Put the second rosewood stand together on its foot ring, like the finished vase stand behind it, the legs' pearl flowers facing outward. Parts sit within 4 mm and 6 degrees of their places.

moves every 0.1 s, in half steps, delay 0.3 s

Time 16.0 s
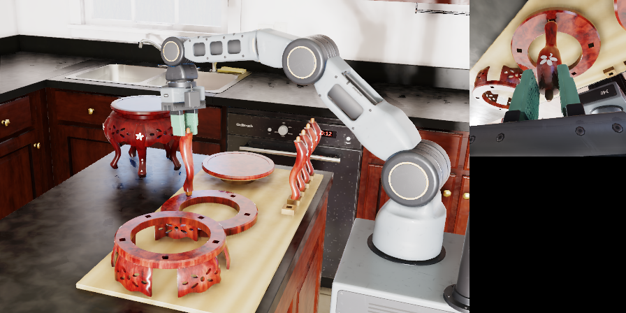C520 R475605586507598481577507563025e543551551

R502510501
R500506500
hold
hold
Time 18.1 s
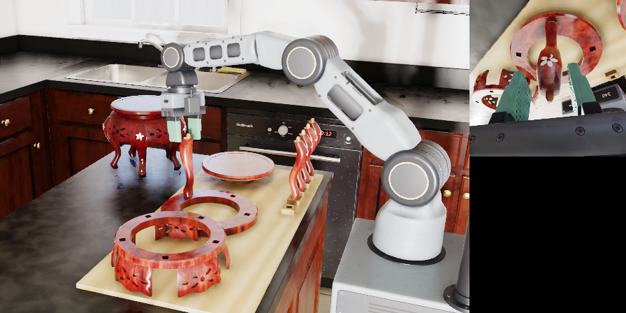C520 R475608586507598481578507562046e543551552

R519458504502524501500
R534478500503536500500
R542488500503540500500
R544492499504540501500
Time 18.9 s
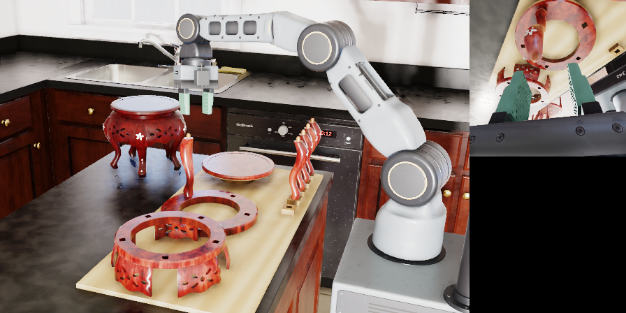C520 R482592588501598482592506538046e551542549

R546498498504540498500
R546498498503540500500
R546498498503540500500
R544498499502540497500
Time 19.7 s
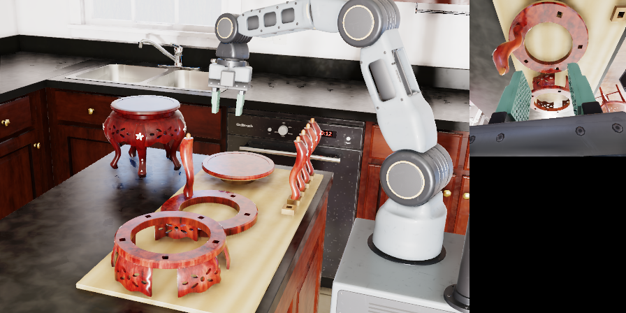C520 R501591587493599489598505480046e569529540

R546500498502540497500
R546500498502540497500
R546500498502540497500
R546502498501540496500
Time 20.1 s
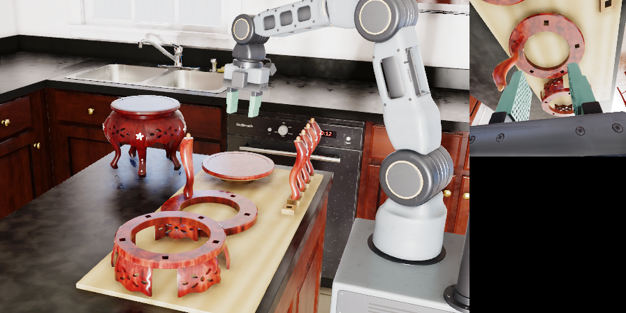C520 R510592587492599493588503453046e577526536

R546502498501540496500
R546502498501540496500
R547502499501540496500
R546504498501540496500
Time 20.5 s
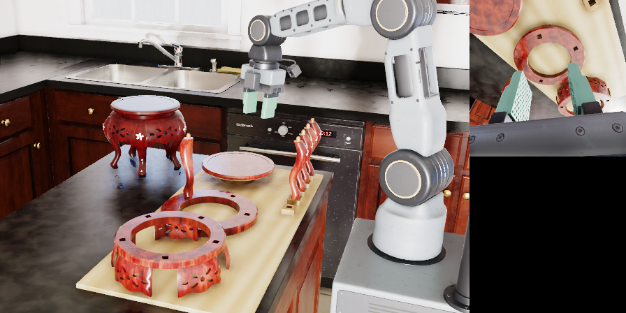C520 R520592586493600496571503429046e583524531

R546504498501540496500
R546506498501540496500
R546506498501540496500
R546508498501540496500
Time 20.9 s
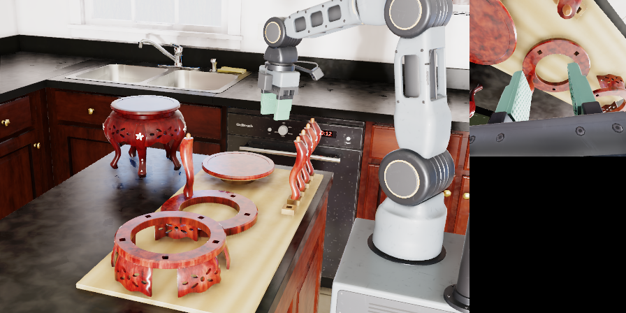C520 R529592586495600499547501412046e588523526

R544512497500542497500
R541518497498540496500
R536526498498540496500
R523524499500532497500
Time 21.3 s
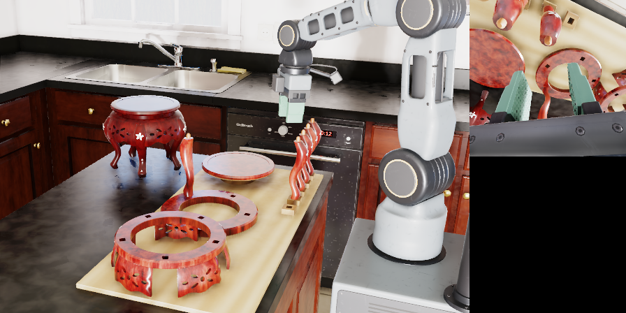C520 R539594585497600500520501402046e593522522

R510512500500516497500
R503502500
hold
R500500500
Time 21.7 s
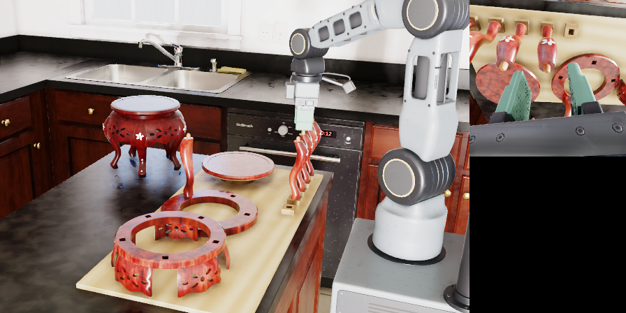C520 R546598585499600500492500400046e595522520

R500516500
R500546500
R500568500
R500574500
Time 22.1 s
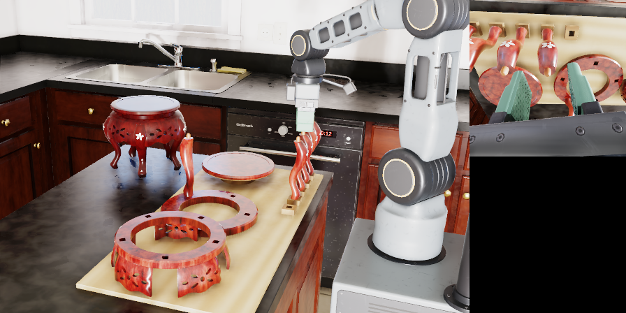C520 R546599585500600500491500400046e594522520

R500566500
R500554500
R500536500
hold
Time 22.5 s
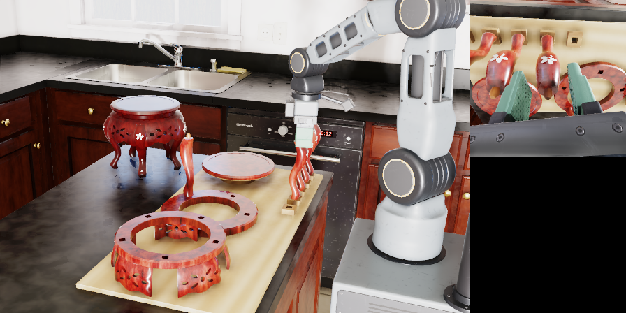C520 R547610585500600499491499400046e591522524

hold
hold
R500500500500500500460
R500500500500500500460
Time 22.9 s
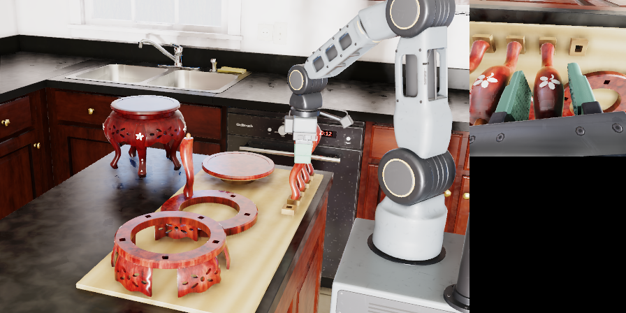C520 R546618585500600499491499400046e589523528

R500500500500500500460
hold
hold
R500500500500500500461
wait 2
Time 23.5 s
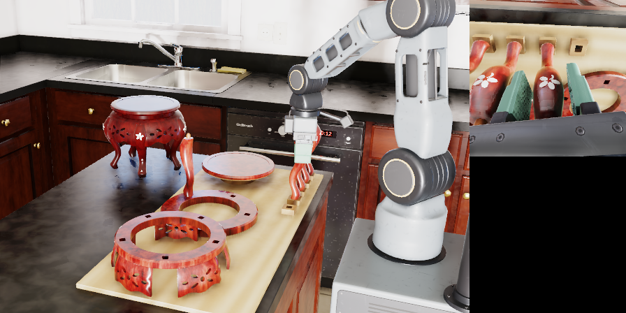C520 R546618584500600500491500400039e589523527

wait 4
R500488500
R500476500
R500464500
R496458499500502500500
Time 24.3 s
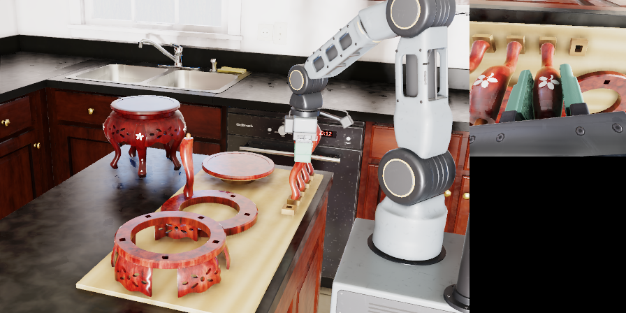C520 R547618584500600500491500400030e589523527

R482464495500516500500
R466476489500532500500
R457488485500540500500
R454494485500542500500
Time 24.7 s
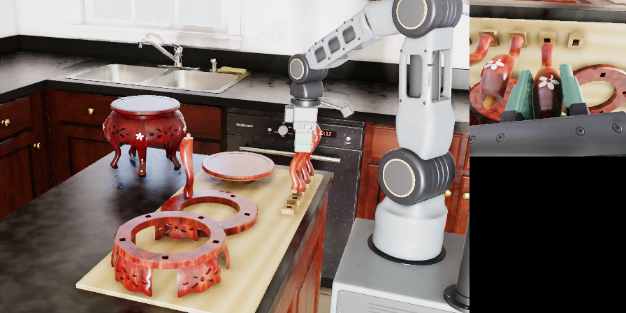C520 R546611584500600500489500401030e591522525

R453494484500542500500
R454496482500540500500
R454496482500540500500
R453498484499540502500
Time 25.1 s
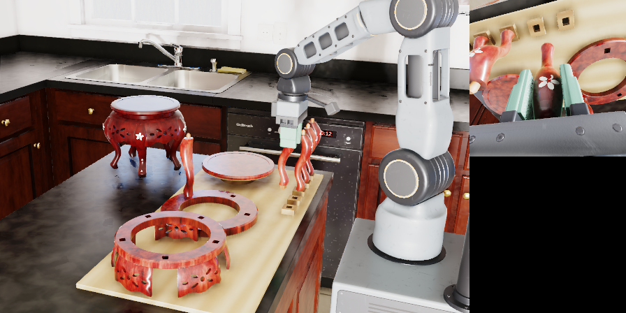C520 R537608581500600500462500408030e590522525

R453498484499542502500
R453498484500542500500
R453498484500540500500
R453498484500540500500
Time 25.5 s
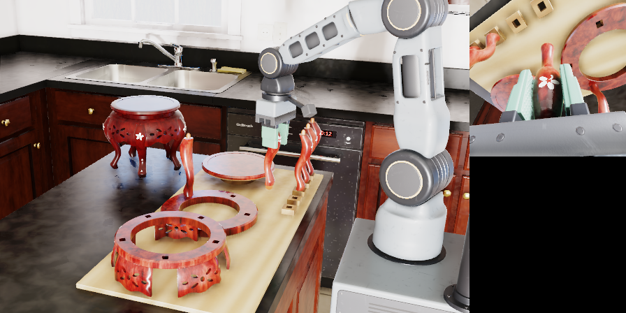C520 R527608578500600500437500422030e586523527

R453498484499542502500
R454498482500542500500
R453498484500540500500
R453498484502540501500
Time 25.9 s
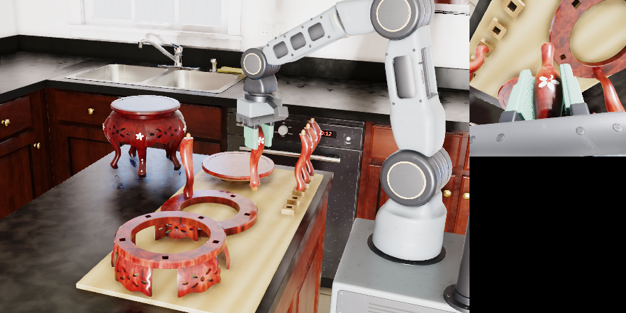C520 R517607575500600500417500444030e581524529

R453500484500540503500
R454500482499542502500
R453500484500542500500
R454500485500540500500
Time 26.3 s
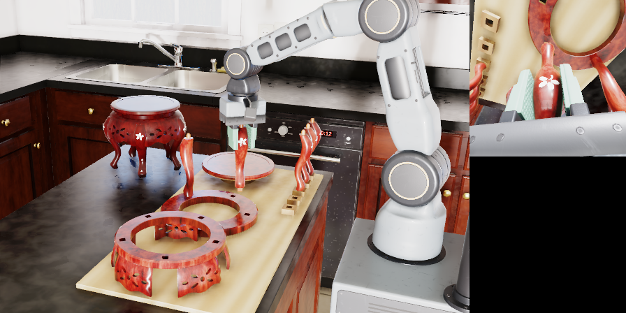C520 R508607571500600500404500471030e576525531

R454500485500540500500
R454500482500540500500
R454500482500542500500
R454500482500542500500
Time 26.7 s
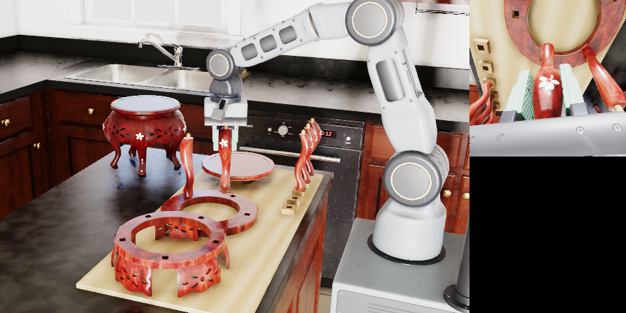C520 R498607568500600500400500500030e570527532

R454500485500540500500
R453502484500540500500
R453502484499540502500
R453502484499540502500
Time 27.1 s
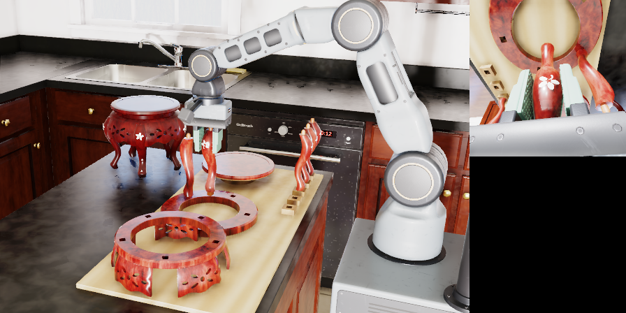C520 R488607564500600500404500530030e563530533

R453504484502542501500
R453506484500542500500
R454508482500540500500
R457510485500540500500
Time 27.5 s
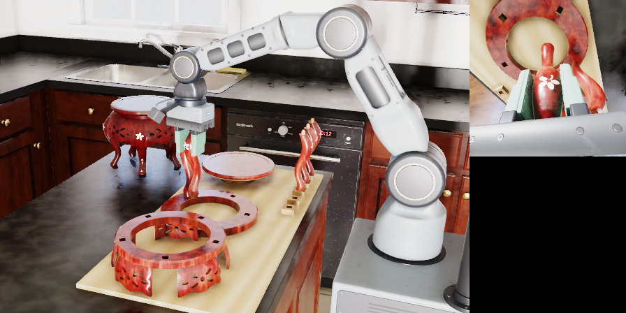C520 R478608561500600500417500556030e556534534

R459518486500540500500
R465522488500538500500
R479516492500524500500
R492506497502510501500
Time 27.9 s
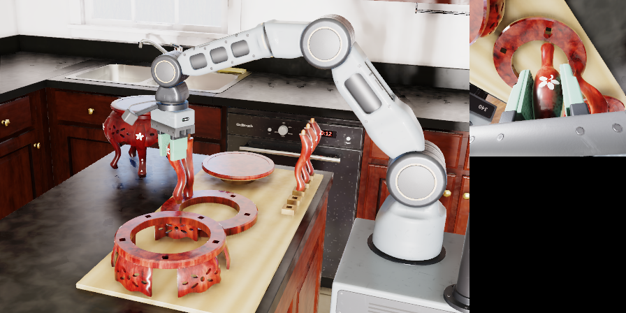C520 R469610558500600500437500578030e548539534

hold
hold
R502502501
R502506501
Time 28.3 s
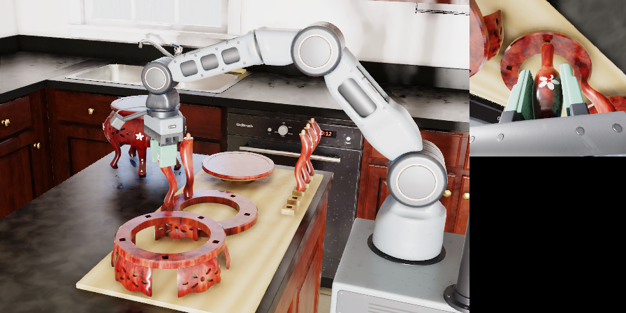C520 R465613557500600501449499586030e544543534

R502508501
R500510500
R500514500
R500516500
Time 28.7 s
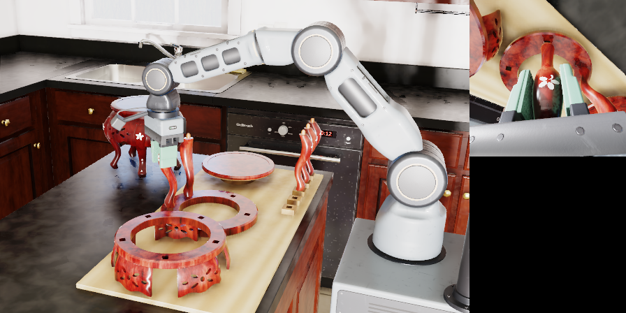C520 R465613557500600501449499586030e544542534

R500514500
R500510500
R500506500
hold
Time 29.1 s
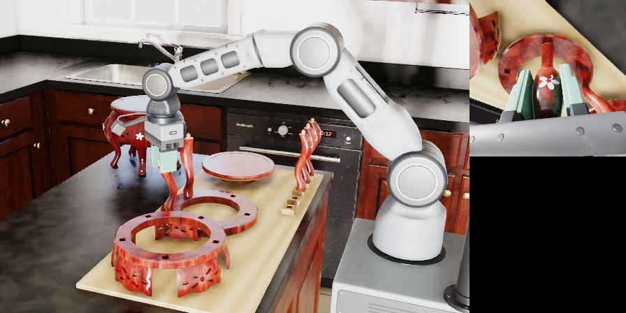C520 R465616557500600501449499586030e543543534

hold
R502502501500500500516
hold
hold
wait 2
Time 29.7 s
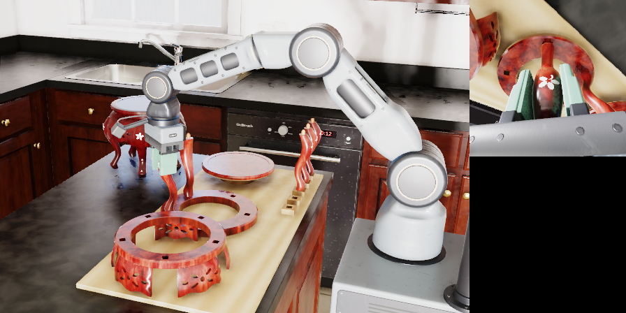C520 R465617557500600501449499586030e543543534

hold
R500494500
R500476500
R500452500
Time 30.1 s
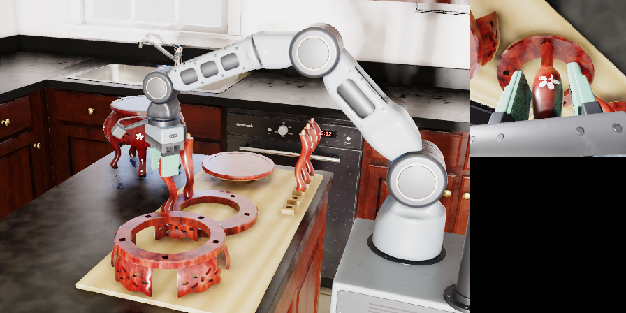C520 R465618557500600501449499586046e543543534

R500434500
R504430501499500502500
R528444512497506505500
R556462525493512510500
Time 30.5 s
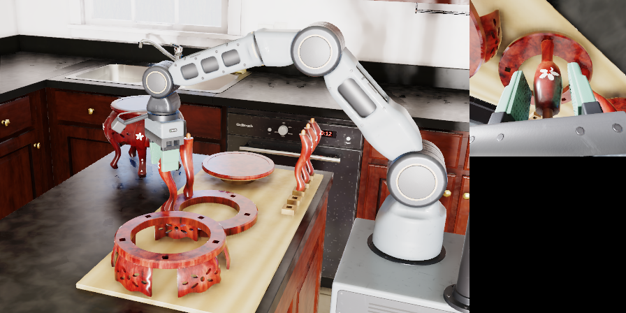C520 R465613557500600501449499586046e544542534

R581478535492516514500
R592486540491518516500
R597490543491518516500
R597492543493518517500
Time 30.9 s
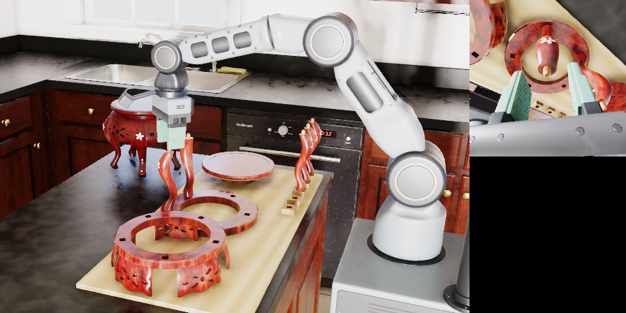C520 R471601559496600499453500588046e552537534

R597494543493518517500
R598494542493520517500
R597494543495520518500
R597496543495518518500
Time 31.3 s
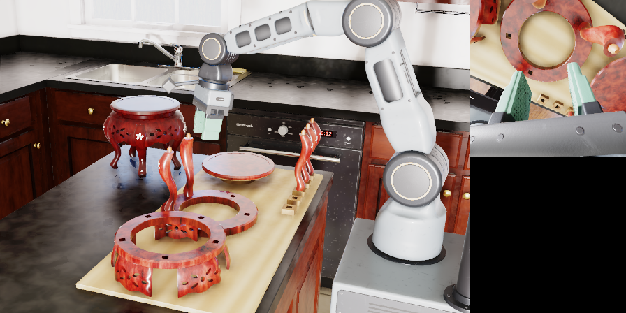C520 R490599568483598494464500593046e571527532

R597496543496518517500
R595498545497518518500
R595498545497518518500
R595498545497518518500
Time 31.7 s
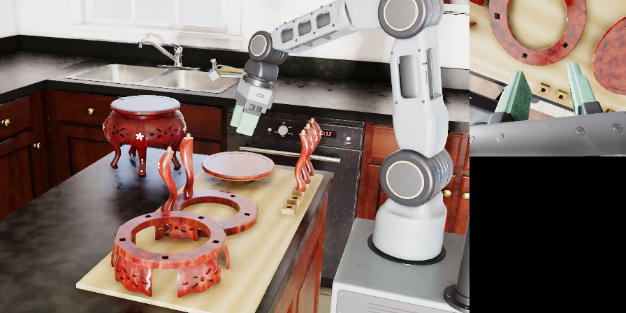C520 R511598576469595493478500597046e586523527

R597500546497518518500
R596502548499518519500
R592506547500518517500
R584510544500516517500
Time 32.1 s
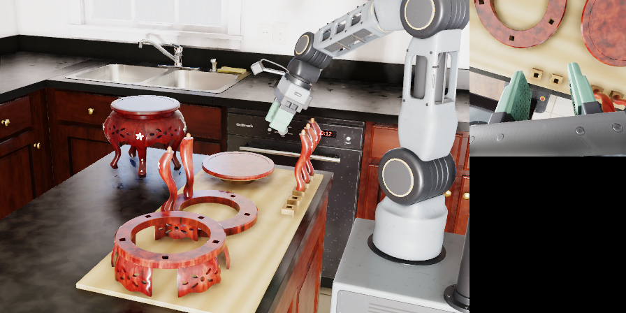C520 R531598585456590496491500600046e594522520

R566518539500514514500
R545524529500512510500
R522520518
hold
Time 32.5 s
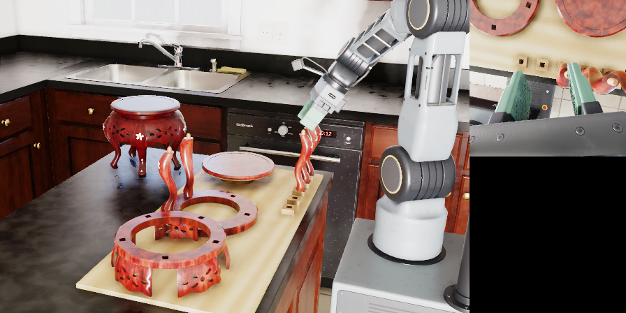C520 R550599594444583502503500600046e595522518

R500500503500500500500
R500498500
R497504500
R486526500
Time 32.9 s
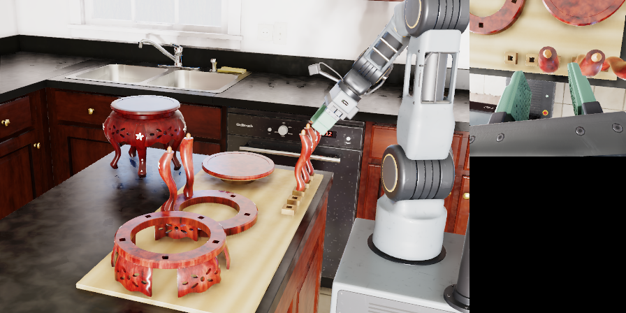C520 R556602598440580505509500600046e595522522

R474550502
R469564503
R471562504
R474552502
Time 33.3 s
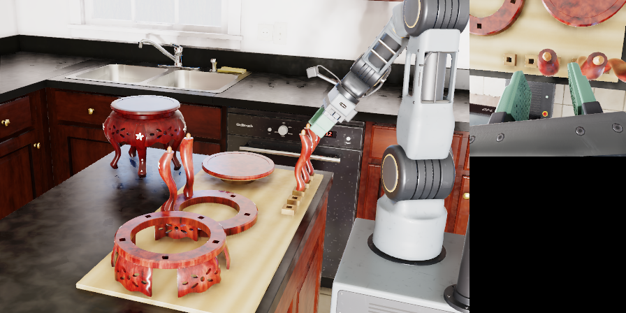C520 R554605598440580505509500600046e594522523

R480540501
R490522500
hold
hold
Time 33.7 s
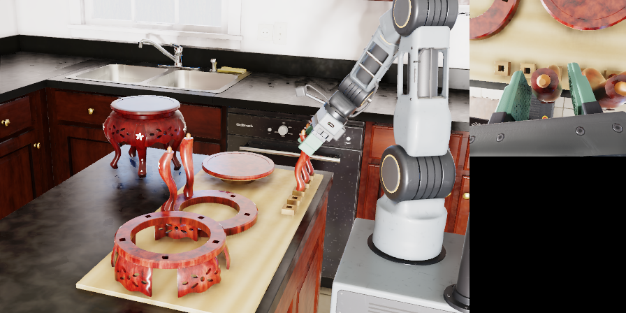C520 R548617599440580505509500600046e592523532

R500498500500500500460
R500500500500500500460
R500500500500500500460
R500500500500500500460
R500500500500500500464
